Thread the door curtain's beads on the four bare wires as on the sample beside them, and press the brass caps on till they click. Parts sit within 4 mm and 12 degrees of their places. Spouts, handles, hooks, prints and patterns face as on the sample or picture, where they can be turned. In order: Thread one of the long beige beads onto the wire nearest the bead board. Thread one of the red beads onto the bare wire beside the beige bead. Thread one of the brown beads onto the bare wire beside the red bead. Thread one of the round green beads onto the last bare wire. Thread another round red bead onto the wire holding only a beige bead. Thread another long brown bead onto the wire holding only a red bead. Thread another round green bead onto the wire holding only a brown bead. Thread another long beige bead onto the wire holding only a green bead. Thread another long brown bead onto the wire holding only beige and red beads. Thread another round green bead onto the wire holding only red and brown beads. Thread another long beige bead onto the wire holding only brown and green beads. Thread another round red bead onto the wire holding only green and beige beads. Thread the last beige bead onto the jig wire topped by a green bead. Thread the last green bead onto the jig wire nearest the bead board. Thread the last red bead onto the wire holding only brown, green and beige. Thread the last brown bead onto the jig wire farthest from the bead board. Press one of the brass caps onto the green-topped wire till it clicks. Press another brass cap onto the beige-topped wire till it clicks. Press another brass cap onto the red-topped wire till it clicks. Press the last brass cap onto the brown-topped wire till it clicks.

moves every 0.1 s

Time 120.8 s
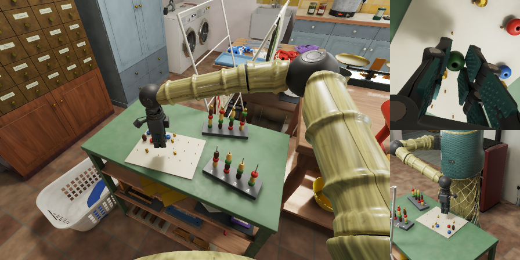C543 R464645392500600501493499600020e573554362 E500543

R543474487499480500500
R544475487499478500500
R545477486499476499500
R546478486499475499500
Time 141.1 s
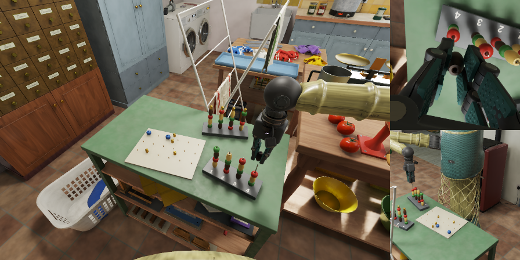C542 R555621353500600500417500555017e663553302 E500543

hold
hold
hold
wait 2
R499500499
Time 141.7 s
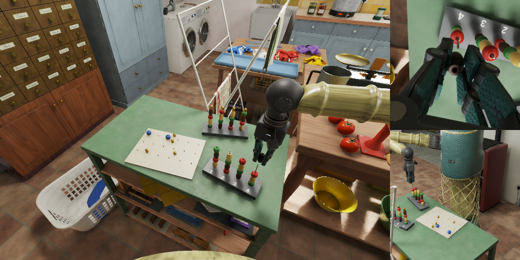C543 R556621352500600500417500555017e664554302 E500543

R498500499
hold
hold
R500499500
hold
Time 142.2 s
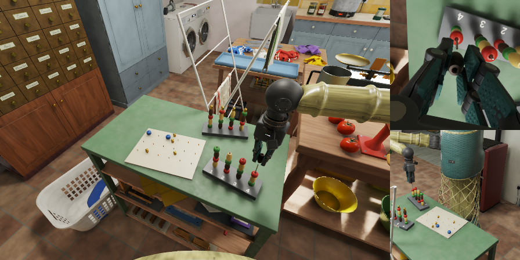C543 R555621352500600500417500555017e664553302 E500543

R497500497
R495502494
R496504495
R498506498
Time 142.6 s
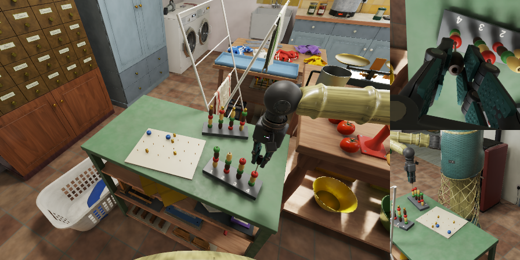C543 R554622350500600500417500555017e664553302 E500543

R500508499
R500510500
R499515500
R499520500
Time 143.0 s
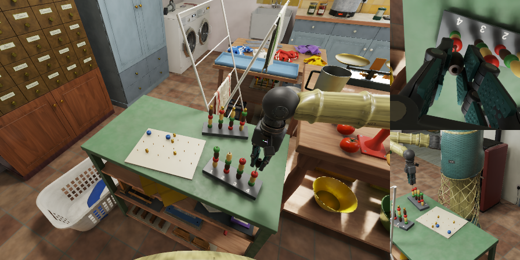C542 R554627350500600499417501555017e663555303 E500543

R500520500
R500518499
R499512499
R499506500501499500511
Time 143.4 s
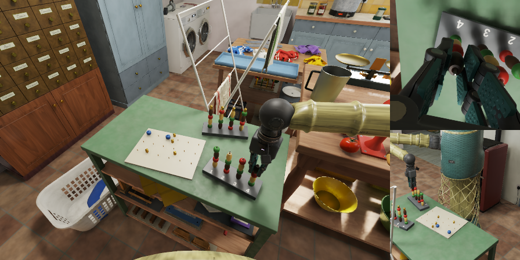C543 R554635350500600499417500555017e663558304 E500543

hold
R500500500500500500500
hold
hold
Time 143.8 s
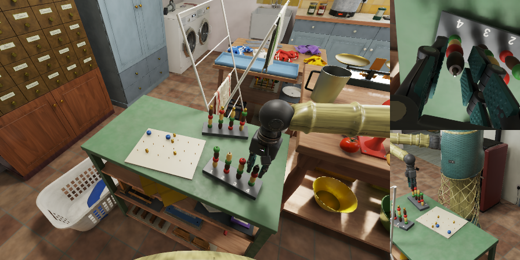C543 R554635350500600500416500555028e663558304 E500543

hold
R499489499e502501498
R499479500e500495498
R498471501e499488498
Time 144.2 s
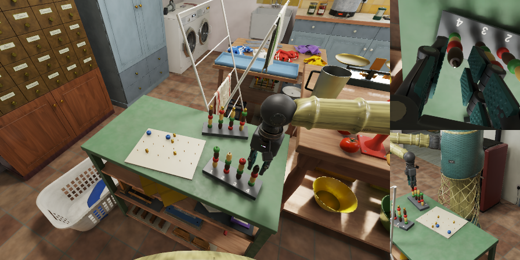C543 R554629350500600500416500555028e663557304 E500543

R493467503500500500495e496485502
R480472510e484485518
R466481518
R456490524500503500500
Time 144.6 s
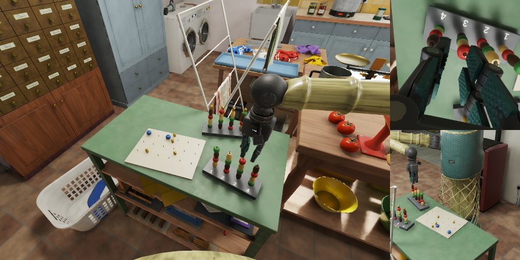C543 R544619356500600500417500555023e657550311 E500543

R451494525500507500500
R450498525500509500500
R450503525500511500500e455495542
R451507526500512500500
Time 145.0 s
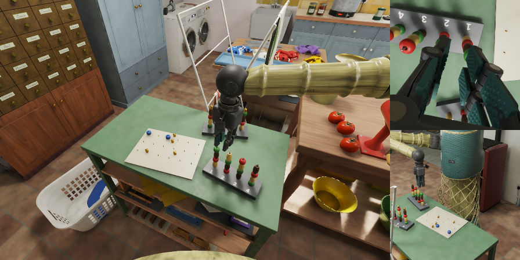C543 R522619367501600499426501567023e638545330 E500543

R452510526501513501500
R452512525501515501500
R452515524501515500500
R453519524501515500500e455508528
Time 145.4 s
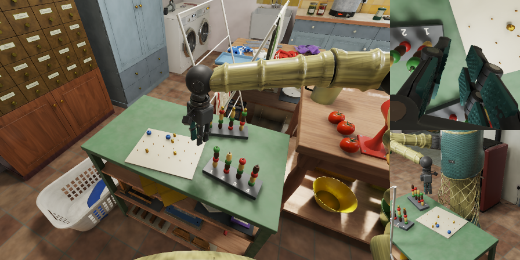C543 R501624378501600499442501581023e617544345 E500543

R455523524501515501500
R458528523501514501500
R462532521501513500500
R466538518501511500500
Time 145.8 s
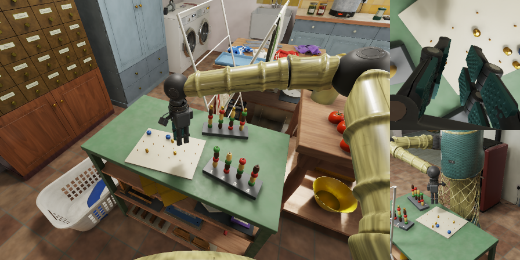C543 R484637388501600499459501591023e598550355 E500543

R472541515501509501500
R482536509501507501500
R491525505501504501500
R497513503501502501500
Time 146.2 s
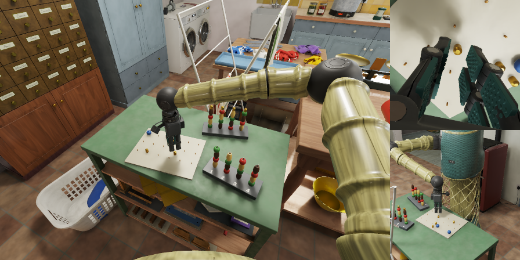C543 R477650391500600499467501594023e587558359 E500543

hold
R500501499
hold
R500500500
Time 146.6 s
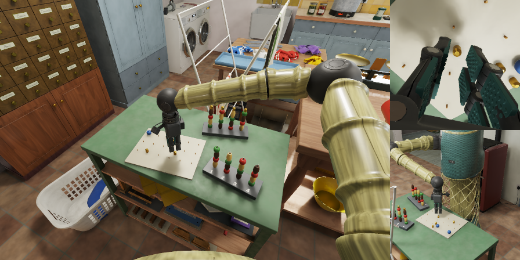C543 R476650391500600500468500595023e587558360 E500543

hold
hold
R501500500
hold
hold
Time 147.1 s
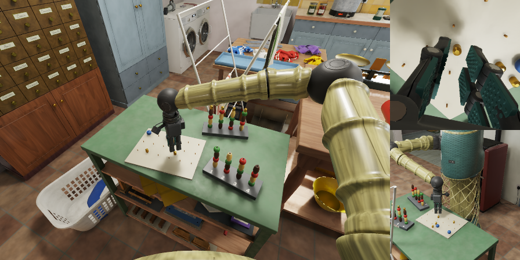C543 R477650391500600500468500595023e587558359 E500543

hold
R499511501500498500500
R499523503500496500500e496515503
R499526502500496500500e497519503
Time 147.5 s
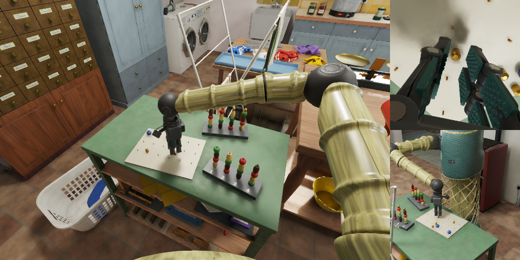C543 R477657392500600500464500593023e587561360 E500543

R500520501500497500500
R500512500
R500505500
hold
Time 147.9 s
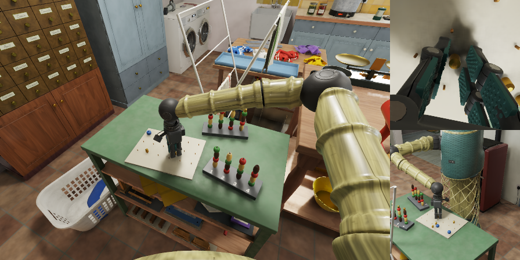C543 R477662392500600500462500593023e586565361 E500543

hold
R500500499500500500477
hold
hold
hold
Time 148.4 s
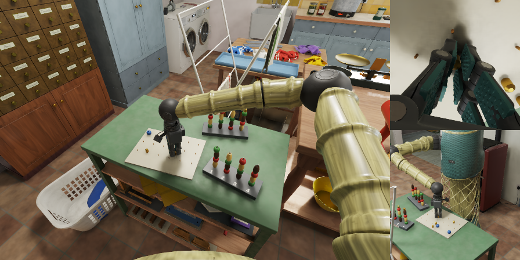C543 R477662392500600500462500593008e586566361 E500543

hold
hold
hold
hold
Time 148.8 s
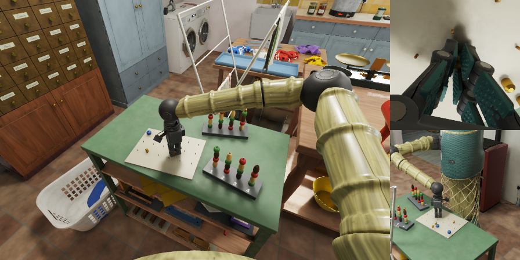C543 R477662392500600500462500593007e586566361 E500543

hold
hold
hold
R499500499
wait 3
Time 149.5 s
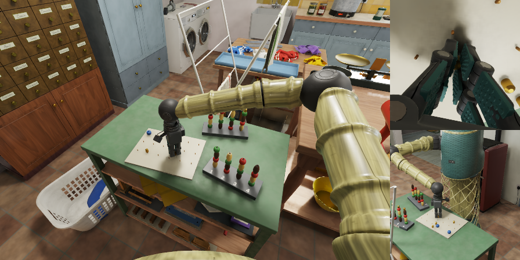C543 R476662392500600500462500593007e586566361 E500543

R501490500
R503480499500499500500
R513470496500496500500
R525465492500493499500
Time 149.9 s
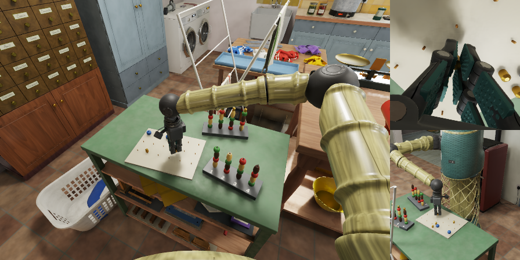C543 R479654391500600500460500592007e590561359 E500543

R534463490500489500500
R538465488500486500500
R540467487499483499500
R541469486499481499500e541488479
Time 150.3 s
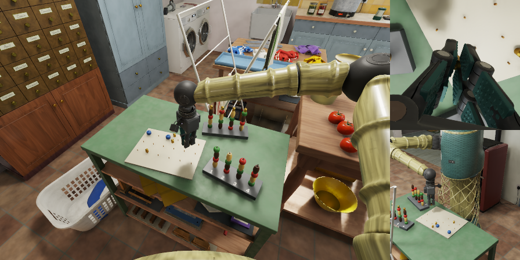C543 R495639386500600501442499582007e606551352 E500543

R542470486499481499500e543492477
R543472485499482500500e543490474
R543475484499484500500e540491473
R540479483499486499500e538494473
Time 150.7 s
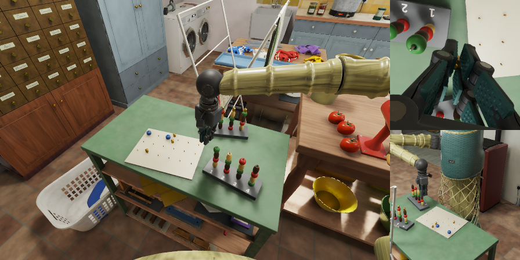C543 R513627380499600500423499563007e625548340 E500543

R531488484499490499500
R520496487500494499500
R509500493500497499500
hold
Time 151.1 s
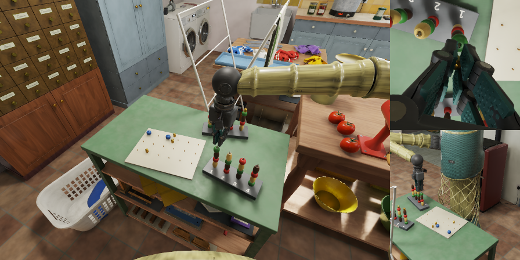C543 R523623375500600501416500555007e634547334 E500543

hold
hold
hold
R499500498
R497501497
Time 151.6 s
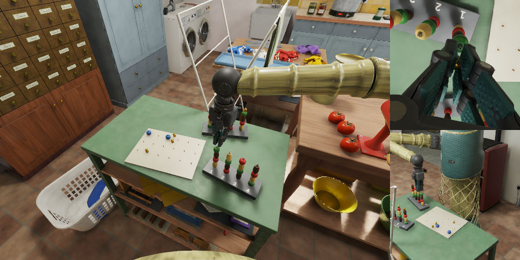C543 R523624374500600500416500555007e634547334 E500543

R496502496
R496502496
R496502496
R496502496
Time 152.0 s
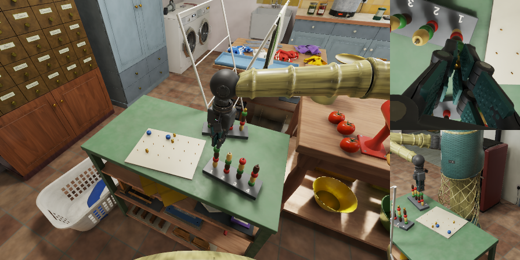C543 R521625373501600500416500555007e633547334 E500543

R498503498
R499504499
R500505500
R500505500
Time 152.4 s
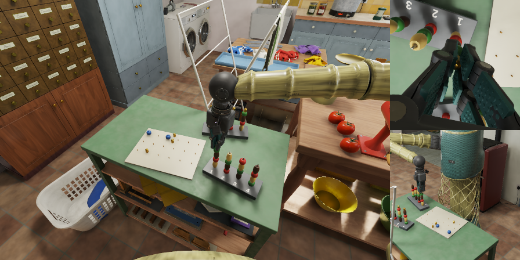C543 R521626372500600500416500555007e633547335 E500543

R500505500
R500505500
R500505500
R500507500
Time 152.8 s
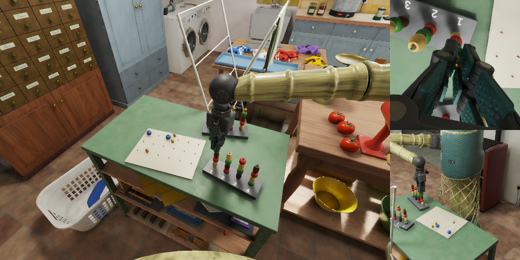C542 R521627372500600500416500555007e633548335 E500543

R500510500
R500511500
R500513500
R500515500
R500518500
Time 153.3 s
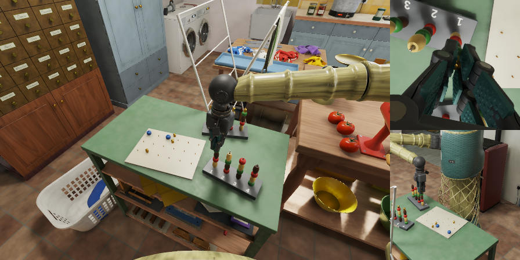C542 R521628373500600501416500555007e633548336 E500543

R500520500
R500501501 B500500500
hold
hold
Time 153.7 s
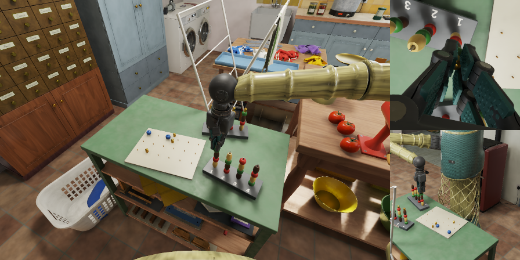C543 R521627372500600500416500555007e633547335 E500543

hold
hold
hold
R501500500
R501498500
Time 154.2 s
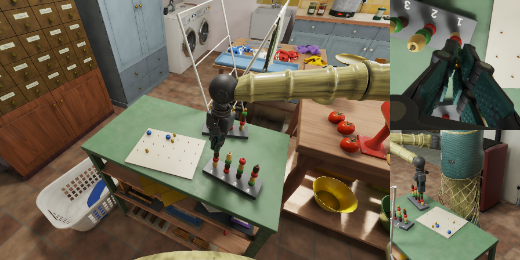C543 R521628372500600500416500555007e633548335 E500543

hold
hold
R500500500
hold
hold
hold
R500500500
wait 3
R500500500500500500516
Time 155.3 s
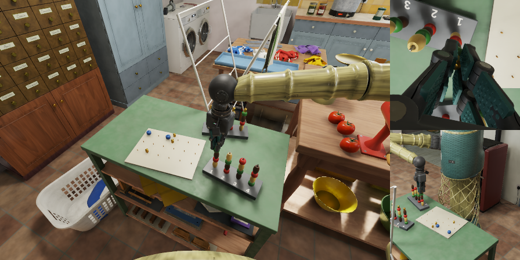C543 R521628372500600500416500555007e633547335 E500543

R500499500
hold
R501497500
R500498500500500500497
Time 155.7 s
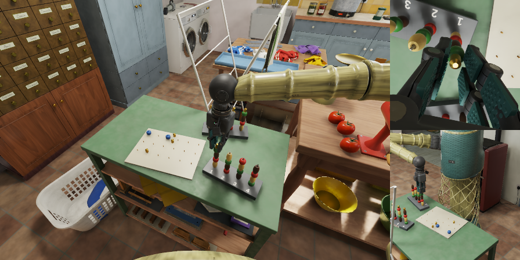C543 R521627372500600500416500555022e633547335 E500543

hold
hold
hold
hold
hold
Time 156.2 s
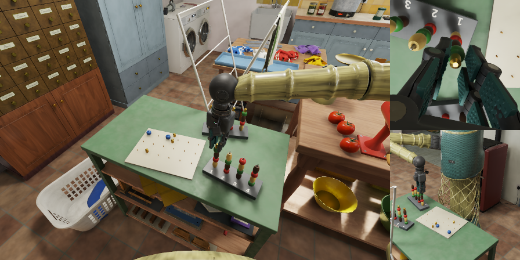C543 R521627372500600500416500554020e633547335 E500543

R499492500500501500503
R496483501500502500500
R487476503500503500500
R476477506500504500500
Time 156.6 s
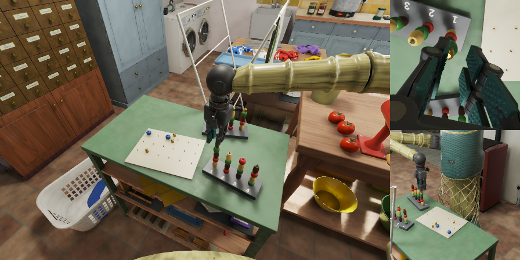C542 R517619373500600500418500557023e631544335 E500543

R464487511500506500500
R456500514500508500500
R452510514499509500500e457503527
R453515514500509500500e455507526
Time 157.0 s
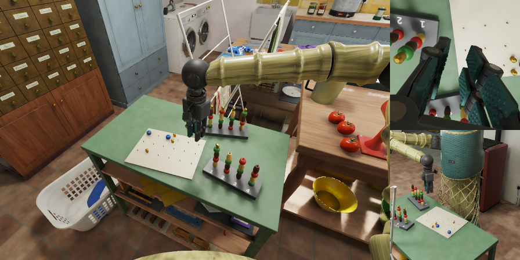C543 R498620379500600499426501567023e614541345 E500543

R455519514501509500500e457508523
R455522513501510501500
R455524513501511501500
R456525513500510500500
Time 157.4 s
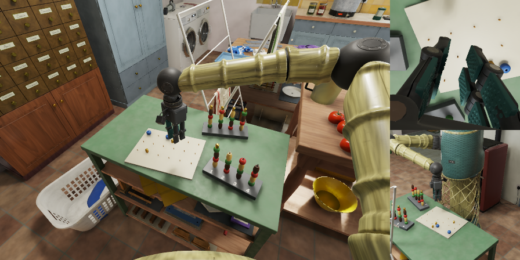C543 R479630385500600499437501578023e594545355 E500543

R458525513500510500500
R458526513501510501500
R458527513501509501500
R458527513501508500500
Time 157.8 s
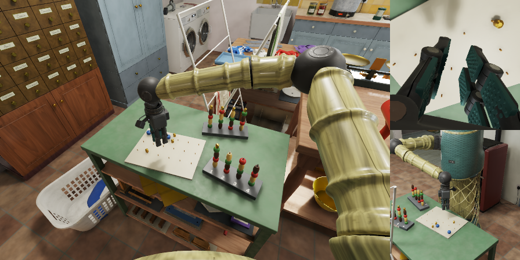C543 R460641391500600499448501586023e575551361 E500543

R459526513501507500500
R461523512501506501500
R470518509501505501500
R480511506
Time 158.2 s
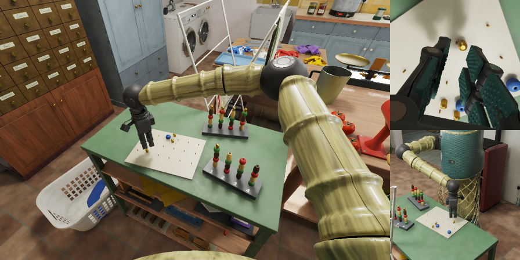C543 R445650395500600499456501590023e557558364 E500543

R490505503
hold
hold
hold
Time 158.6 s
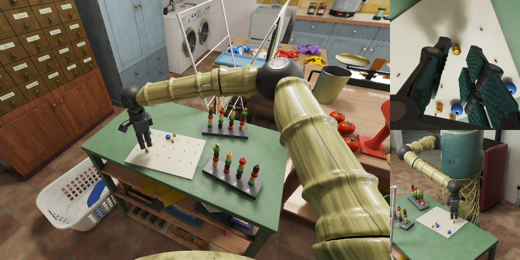C543 R444650396500600500456500590023e554559364 E500543

R499512501500503500500
R499523501500504500500
R499526501500504500500e497518502
R500520501501503500500
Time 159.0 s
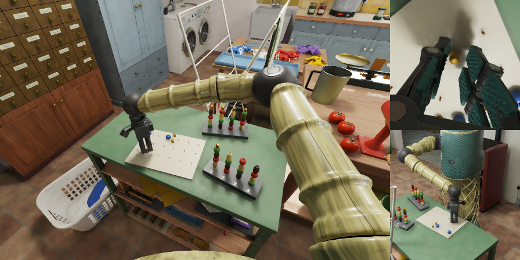C543 R443660396500600499461501592023e553564364 E500543

R500512499501502500500
R500505499
R500502500
hold
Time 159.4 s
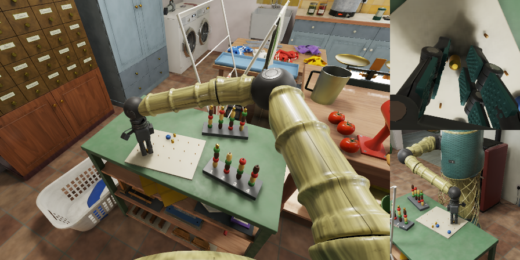C543 R443662396500600500462500592023e553566365 E500543

R500500500500500500477
hold
hold
hold
hold
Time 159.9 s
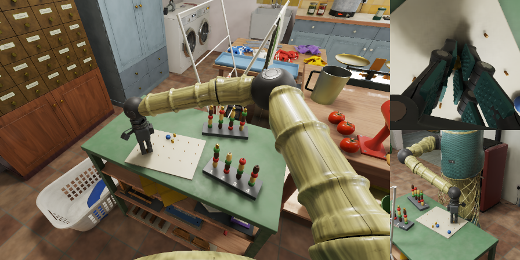C543 R443662396500600500462500592008e553566365 E500543

hold
hold
hold
R501490500
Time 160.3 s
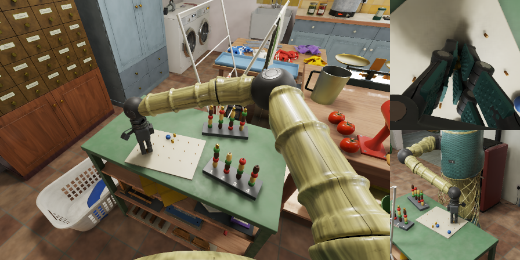C543 R443662396500600500462500592007e553566365 E500543

R503480499
R511469496500498500500
R521463493500496500500
R531463490499495500500
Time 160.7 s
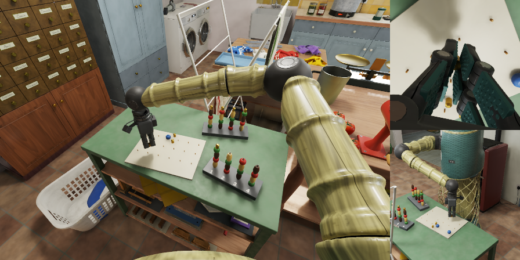C543 R450648394500600501458499591007e560559364 E500543

R537466488499494500500
R541470487499492500500
R544473486499491500500
R545476485499490499500
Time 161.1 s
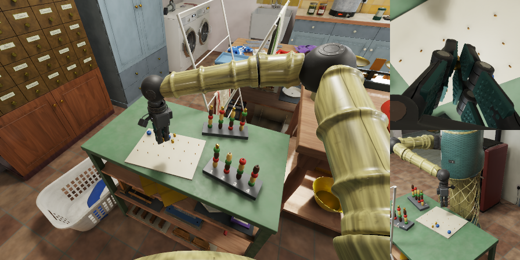C543 R468635388499600501448499585007e579549360 E500543

R546478485499490499500
R546480485499490499500
R548482484499489499500e548494482
R548484484499489500500
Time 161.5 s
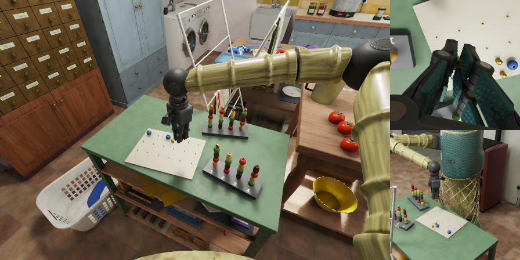C543 R489627382500600501435499576007e600544353 E500543

R549486485499489500500
R549487485499490499500
R549489484500490499500
R550493484500490499500
